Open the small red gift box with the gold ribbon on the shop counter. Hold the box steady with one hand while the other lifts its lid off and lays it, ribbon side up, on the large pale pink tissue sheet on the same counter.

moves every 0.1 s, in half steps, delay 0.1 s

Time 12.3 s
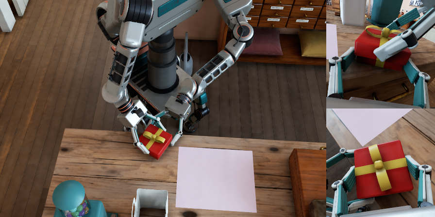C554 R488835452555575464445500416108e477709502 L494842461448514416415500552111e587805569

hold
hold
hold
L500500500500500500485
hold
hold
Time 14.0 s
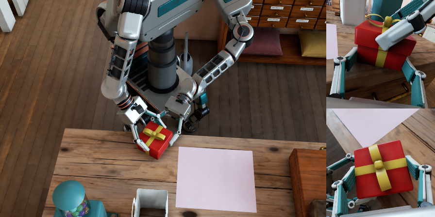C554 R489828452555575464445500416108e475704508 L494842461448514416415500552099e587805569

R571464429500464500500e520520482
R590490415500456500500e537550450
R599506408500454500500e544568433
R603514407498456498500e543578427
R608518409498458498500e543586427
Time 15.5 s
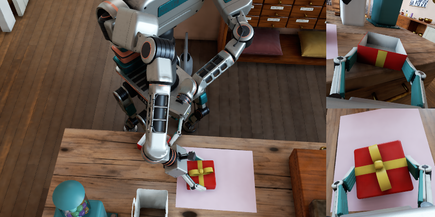C554 R533838415565576501501500400108e494744485 L494842461448514416415500552099e587805569

hold
hold
hold
R500500500
R500500500500500500521 L500500500500502500531
hold
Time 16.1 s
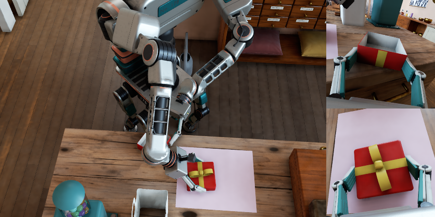C554 R534840415565576501501500400108e495745485 L494842461448514416415500552099e587805569

hold
hold
hold
hold
R498498500 L502498502
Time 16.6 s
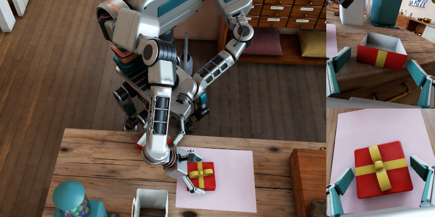C554 R534840415565576501501500400129e495745485 L494842461447514416415500553130e587805569

R484490500e500496502 L509494513
R464480500e500492504 L517488526
R436462500e505488510 L526480544
R412448503e501484508 L534470559
R395438512498500496500e489468507 L543460568
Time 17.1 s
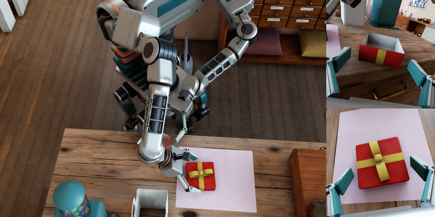C554 R527837415565576501501500400130e495744486 L497840465448514416415500553130e591803570

R394438522497500492500e470452505 L543456570
R420454522e462450502 L531464553
R453474517499500494500e459460496
R477490510500500496500e459464496 L507490513
R469488531499502490500e450448503 L514482519
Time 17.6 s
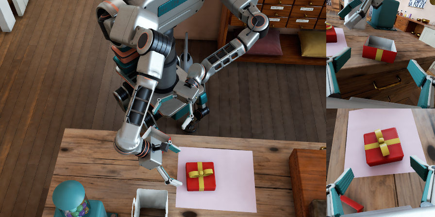C554 R511828418568573499500499400129e491737487 L503833476448514416415500553130e603796575

R448480561494508484503e449432515 L521468534
R431476591494516482500e451416531 L524462544
R422480608495526486504e450408543 L522466540
R424490608499536494500e449406553 L517478526
R428498604502542502500e448410559
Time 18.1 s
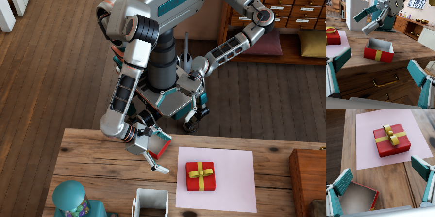C554 R500824431574566489490495401133e482724490 L507828482448514416415500553130e609791577

R433504597507546507500e456418563
R440506588509546509500e466430562
R447510578511544511500e474440559
R452510567511542513500e479448556
R461510554511534511503e489462547
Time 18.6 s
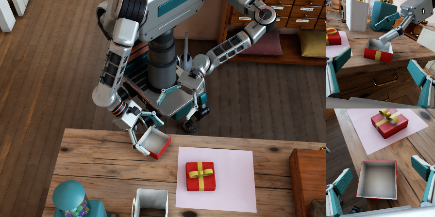C554 R488825449565570470460498408134e473708501 L508827483447514416415500553130e611790578

R470508541509526509500e500474536
R480506524 L500500500
R489504511502508504500
R494500505502504502500
R498500502
